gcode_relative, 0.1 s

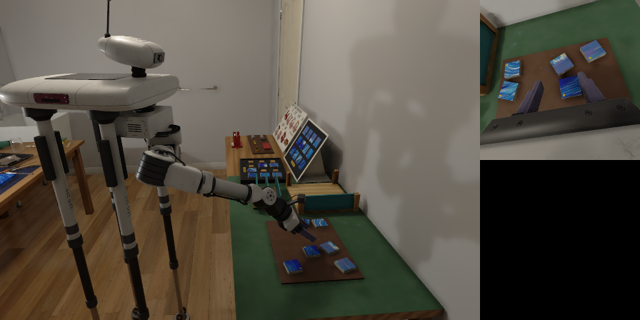R 813 -101 89, 69 24 -68, 33 -95 -1, 65. Base. Camera 781 -1004 725, -21 90 -38, 97 22 -2

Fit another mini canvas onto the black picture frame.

G91 G1 X1.9 Y-2.6 Z-5.5 A-0.1 B-0.2 C0.2 S65.1
